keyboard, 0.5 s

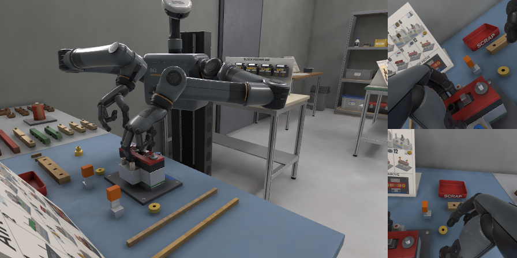R -248 231 758, 25 90 -35, -92 11 -37, 21, tips 17 21 124, 26 72 124, 6 44 75, -13 40 66. L -153 275 654, -6 100 4, 69 1 73, 44, tips 17 -16 124, 26 -77 125, 6 -77 124, -13 -40 62. Base. Camera 375, 0 30 95, 100 0 0

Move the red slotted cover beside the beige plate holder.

R> r1 x13 thumb 1 8 -1 index 0 -8 0 L> r26 s1 x15 ring 0 -1 -4
